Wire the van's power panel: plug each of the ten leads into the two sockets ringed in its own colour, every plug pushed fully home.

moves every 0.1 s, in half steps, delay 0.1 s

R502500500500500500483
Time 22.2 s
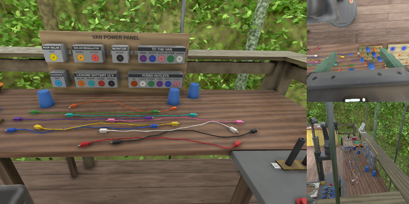C529 R332498321500600500400500493110e412436274

R511504508502502500500
R528512518502506500477
R549522529504512501500
R563532539506514501495
R577538546508514499500
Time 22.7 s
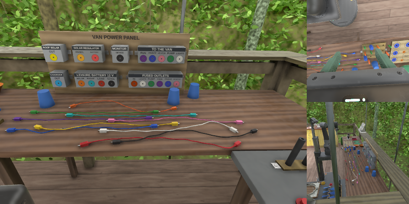C529 R341503326500600503400500500082e416436271

R584542551508516499494
R588542554508516499500
R589542556506516499495
R589544556506514499500
R587544556508514499494
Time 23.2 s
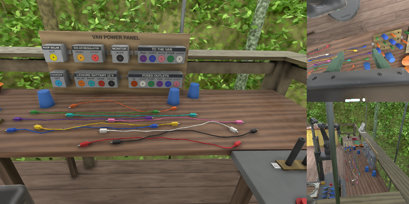C529 R364515340501600509401500514071e418437263

R588544554508516497500
R590544554508516497495
R589544556508514497500
R589544556506514497494
R587544556506516497500
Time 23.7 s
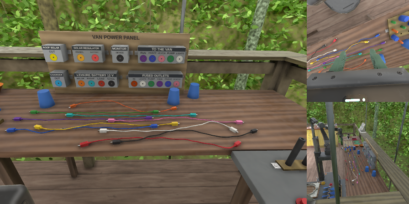C529 R388526354504599514404500528054e410436263

R587544556508516497495
R589544556509516495500
R590544554507516495495
R589544556506514497500
R589544556506514497494
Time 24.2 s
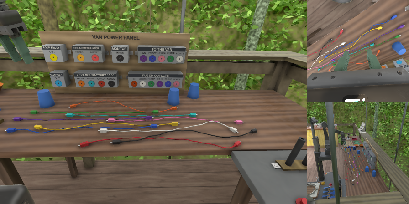C529 R414539370509598520409499542038e402435277

R589544556507516495500
R590544554507516495495
R590544554507516495500
R590544554507516495494
R589544556507514495500
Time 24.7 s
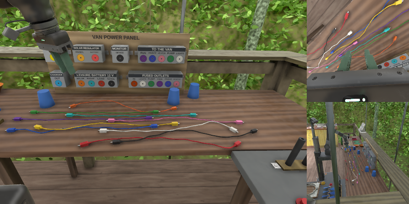C529 R435550383514596523416500554027e404438300

R589544556507514495497
R590544554507516495500
R588544554507516495500
R588544554507516495500
R588544554507516495500
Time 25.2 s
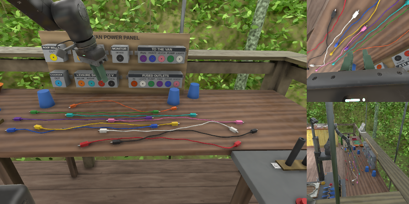C529 R459562397521594525424500565024e414445322

R590544554507514493500
R588546552505514493500
R588546552505516495500
R588544552507516495500
R588544554507516493500
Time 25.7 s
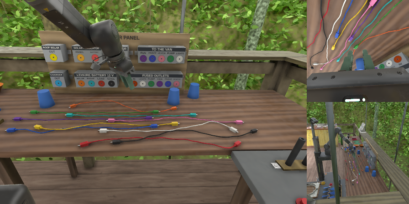C529 R483574411529592526434500575024e427458340

R588546554505514493500
R586548552505514495500
R586548552505516495500
R586546552505516493500
R586548552505514493500
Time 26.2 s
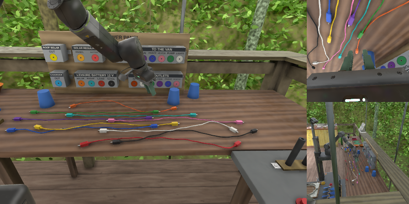C529 R509589426538589524446500584024e440477354

R584550549505514493500
R582552551505516493500
R576552548505516493500
R569550541505516493500
R552544531503514492500
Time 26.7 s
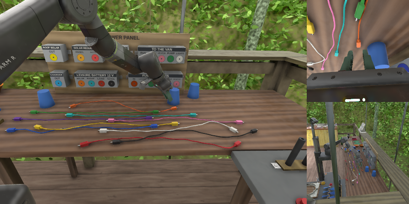C529 R530603438546586521458500591024e451502364

R536538521503512494500
R519524511503508496500
R506510503
hold
hold
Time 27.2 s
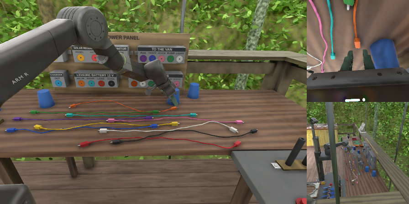C529 R533607440549585519463500593024e454512367

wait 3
R496496497
hold
hold
R498496498
hold
R498498498
R498506498500498500500
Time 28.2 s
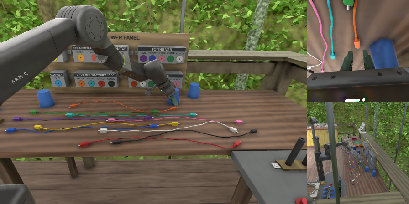C529 R533607440549585519463500593024e453511367

R500516498500496500500
R500526498
R498528498502496498500
R498520498
R498508498
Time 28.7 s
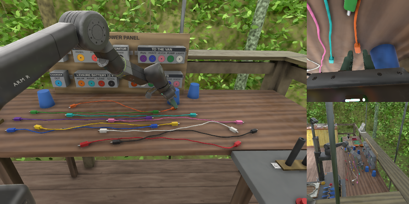C529 R533613440549585521460500592024e454515368

R498506500500500500500
R498506500
hold
hold
R498498498500500500476
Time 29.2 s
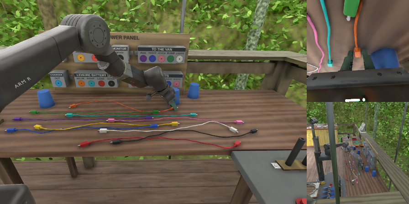C529 R533615440548585521460500592024e455516368

hold
hold
hold
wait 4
R486480498
R472462498
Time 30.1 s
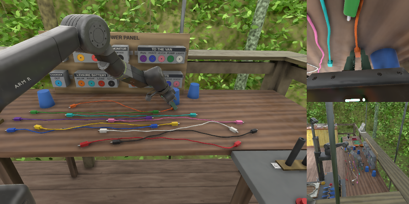C529 R533614440548585521460500592014e454515368

R445452501500492500500
R421454504500484500500
R402456507500476500500
R392460506500474500500
R388464507500472500500
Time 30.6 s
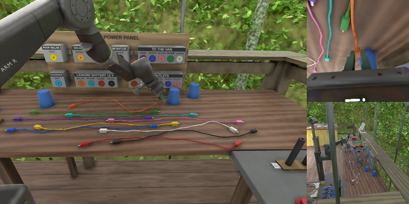C529 R512602442545585529446500584014e443496366

R386468507500472502500
R386470505500472502500
R384472505500472500500
R384474507500472500500
R384476509500472500500
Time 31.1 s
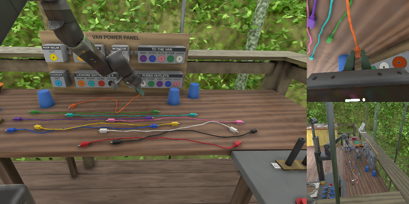C529 R481595444536585539426500567014e429482363

R384476509500472502500
R382478507500472502500
R382480507500472500500
R382484507500472500500
R382486509500472500500
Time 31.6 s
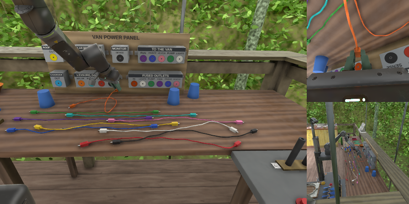C529 R450590447525585547411500546014e414474359

R382490509500472500500
R382492511500470500500
R381494513500470502500
R383500515500472502500
R385506517500472500500
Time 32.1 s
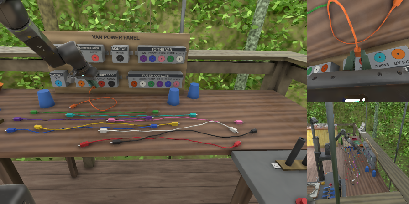C529 R416589451510585552402500519014e400472358

R394510522500472500500
R410512526500472500500
R436512528500476502500
R460512527500480502500
R482506516500488500500
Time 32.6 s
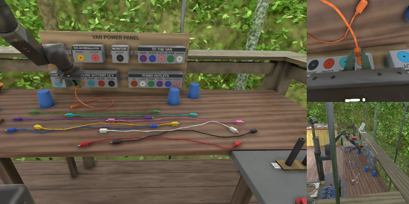C529 R398592458499585552400500499014e391476362

hold
R500498498
hold
R502498500
R502498512
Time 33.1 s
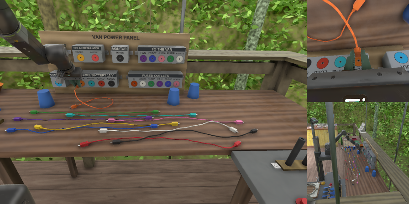C529 R397592459499585552400500497014e391477362

R501498524
R500498528502500500500
R499498524
R500498518
R500496516
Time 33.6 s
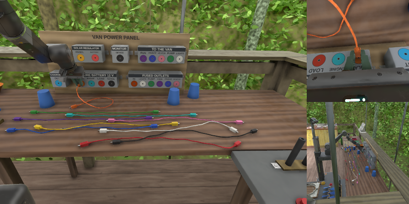C529 R397592465499585553400500497014e391481365

R500498514
R500498518504500501500
R499500522
R499502524506500501500
R499502522
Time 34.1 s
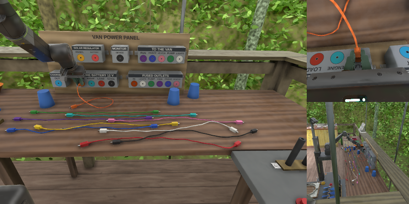C529 R397592467498585553400500497014e391483366

hold
hold
R501500508
R500498502502500500511
R500498500
hold
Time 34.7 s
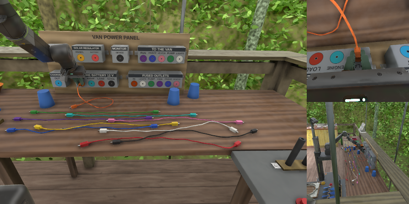C529 R397592467498585553400500496014e391482366

hold
hold
hold
R501494494
R500484484
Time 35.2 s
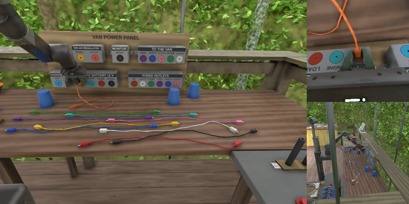C529 R397592468498585553400500497025e391482366

R500474470
R501466448
R503464432
R503464418
R504470412
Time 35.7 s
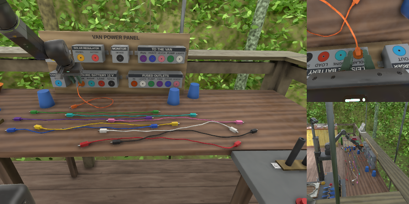C529 R398585455498584554400500497025e392470356

R504472408
R504472408
R503472414
R502474424
R502478442
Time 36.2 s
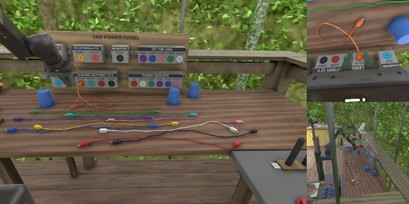C529 R398577432498584554400500497025e393456341

R501482460
R501490478
hold
hold
R500500498
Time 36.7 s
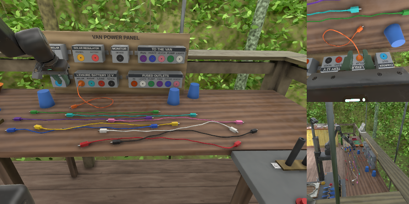C529 R399575425498584553400500497025e393453336

R500498498
R500488498
R500478498
R500474498
R498476498
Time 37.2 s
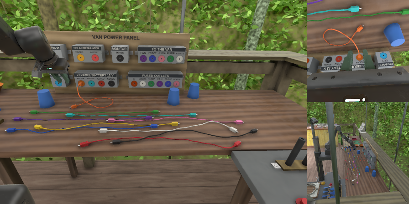C529 R399572425498585553400500497025e393452334

hold
R500494500
hold
hold
R501498496
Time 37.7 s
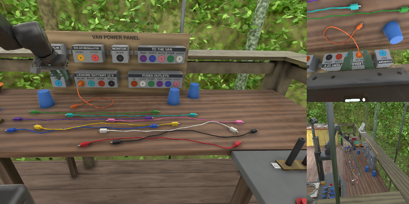C529 R399570425498585553400500497025e394451333

hold
B501497500
B502488500
B505475500
B507462500
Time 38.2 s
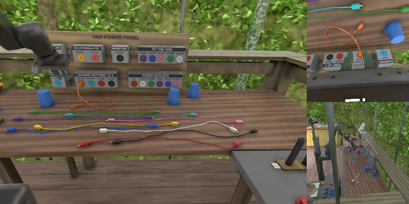C529 R403569426498585553400500497025e398451334

B510451500
B511444500
B512439500
B512438500
B512439500
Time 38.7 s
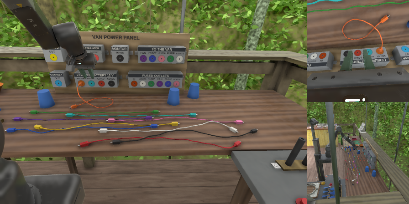C529 R433570434498585553400500497025e428451342

B511444500
B510451500
B508461500
B505473500
B502486500
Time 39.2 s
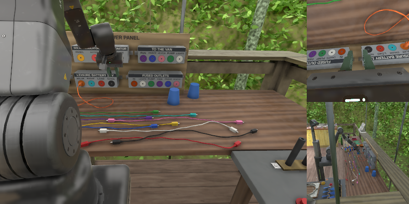C529 R457570441498585553400500497025e451451348

hold
hold
hold
hold
hold
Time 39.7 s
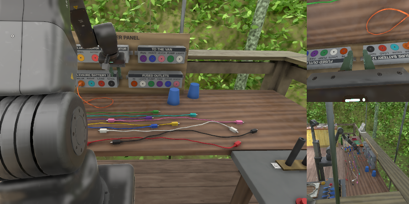C529 R457570441498585553400500497025e452451348

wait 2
R500500498
R500506498e500508500
R500520498e500522500
R500534498e500536500
R500544498e500544502
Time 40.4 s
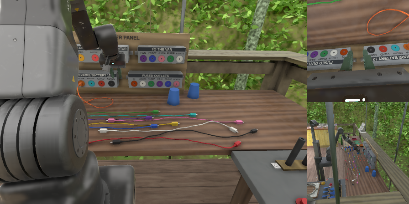C529 R457573441498585553400500497025e452455349

R500554498e499548508
R500550498e499546506
R500542498e500542500
R500536498e500540498
R500538498e500540500
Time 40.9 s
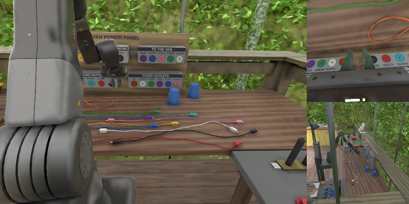C529 R457586441498585553400500497025e452467350

R500538498e500540500
R500540498e500542500
R500540498e500542498
R500540498e500544500
R500538498e500542498
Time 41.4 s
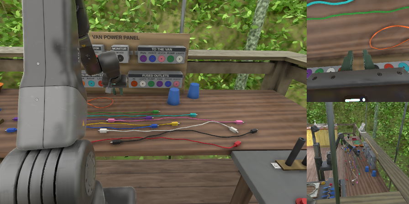C529 R457597441498585553400500497025e452478350

R500530498e501538492
R498518498e501526492
hold
hold
hold
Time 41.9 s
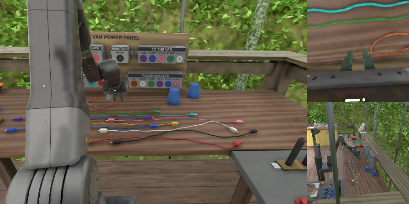C529 R457602441498585553400500497025e452484348

hold
hold
R501490496500488500500
R499482492500476500500
R496474487500468500500
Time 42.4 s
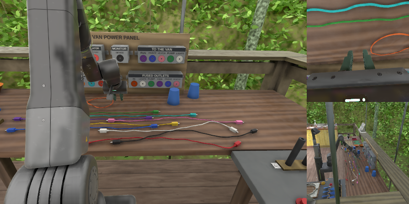C529 R457601440495585553400500491025e453483347

R494468483500464500500
R495462479500460500500
R493462473500460500500
R494464469500460500500
R495470463500460500500
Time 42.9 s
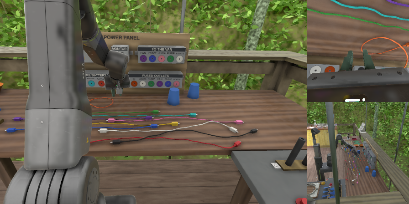C529 R456593435478584549409500458025e458478339

R495480459500458500500
R496490455500460500500
R496502453498460500500
R496512453498460500500
R496520455500460500500
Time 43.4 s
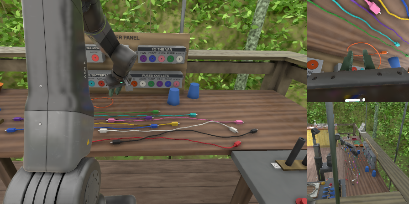C529 R454590424462585537430500428025e462477335

R498524457500460500500
R497528459500460500500
R497530461500460500500
R497532463500460500500
R499534466500462500500
